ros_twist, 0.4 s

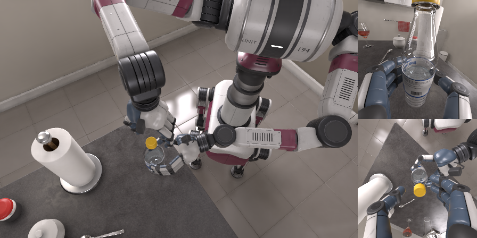R 526 -317 236, 0 -1 -100, 1 100 -1, 54, tips 0 -36 145, 23 35 147, 0 36 146, -23 50 146. L 543 -314 94, 44 -88 -17, -89 -45 2, 50, tips 0 36 144, 23 -31 146, 0 -32 146, -23 -33 147. Camera 799 -197 790, -51 -8 -86, -20 98 2

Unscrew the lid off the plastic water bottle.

right_twist: {linear: {x: 0.010, y: 0.028, z: 0.000}, angular: {x: 0.00, y: 0.01, z: -2.15}}
right_gripper: {position: 0.054}
right_thumb: {thumb_x: 0.000, thumb_y: 0.000, thumb_z: 0.000}
right_index: {index_x: 0.000, index_y: 0.000, index_z: 0.000}
right_middle: {middle_x: 0.000, middle_y: 0.000, middle_z: 0.000}
right_ring: {ring_x: 0.000, ring_y: -0.005, ring_z: 0.000}
left_twist: {linear: {x: 0.000, y: 0.000, z: 0.000}, angular: {x: 0.00, y: 0.00, z: 0.00}}
left_gripper: {position: 0.035}
left_thumb: {thumb_x: 0.000, thumb_y: 0.000, thumb_z: 0.000}
left_index: {index_x: 0.000, index_y: 0.000, index_z: 0.000}
left_middle: {middle_x: 0.000, middle_y: 0.000, middle_z: 0.000}
left_ring: {ring_x: 0.000, ring_y: 0.000, ring_z: 0.000}
